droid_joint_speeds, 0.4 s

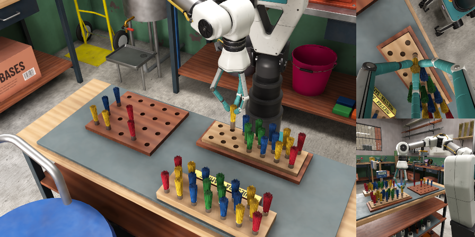R joints 126 21 -115 99 -62 74 132, 473 29 974, 0 2 -100, -44 90 2, 14, tips 0 -13 198, 11 6 199, -12 7 199. Torso joints 280. Base. Camera 1303 336 1659, -66 -40 -63, -47 88 -6

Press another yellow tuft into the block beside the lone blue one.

[-0.05, -0.02, -0.03, -0.01, -0.03, -0.03, 0.00, 0.92, 0.000, 0.000, 0.000, 0.000, 0.000, 0.000, 0.000, 0.000, 0.000, 0.000, 0.000, 0.000, 0.000]
